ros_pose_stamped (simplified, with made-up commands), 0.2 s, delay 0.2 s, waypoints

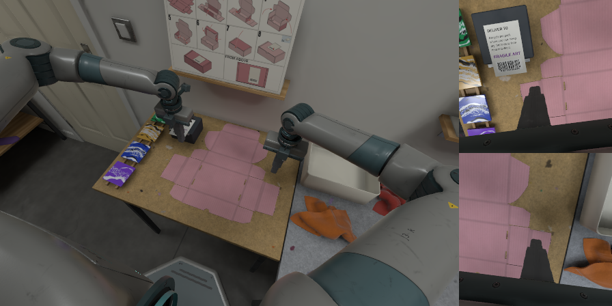R 599 -243 124, -3 5 -100, -1 -100 -5, 0. L 608 146 123, 0 0 -100, 0 -100 0, 0. Base. Camera 163 -218 791, 54 19 -82, 34 -94 1
right_pose: {position: {x: 0.5993, y: -0.2434, z: 0.1239}, orientation: {x: -1.000, y: 0.007, z: 0.014, w: 0.025}}
right_gripper: {position: 0.0000}
left_pose: {position: {x: 0.6078, y: 0.1461, z: 0.1232}, orientation: {x: -1.000, y: -0.002, z: 0.000, w: 0.001}}
left_gripper: {position: 0.0000}
base: {forward: 0.0000, left: 0.0000, turn_left: 0.000}

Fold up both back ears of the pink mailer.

right_pose: {position: {x: 0.6115, y: -0.2357, z: 0.1260}, orientation: {x: -1.000, y: -0.001, z: 0.001, w: 0.002}}
left_pose: {position: {x: 0.6083, y: 0.1458, z: 0.1234}, orientation: {x: -1.000, y: 0.000, z: -0.001, w: 0.001}}
left_gripper: {position: 0.0002}
base: {forward: 0.0000, left: -0.0007, turn_left: 0.000}
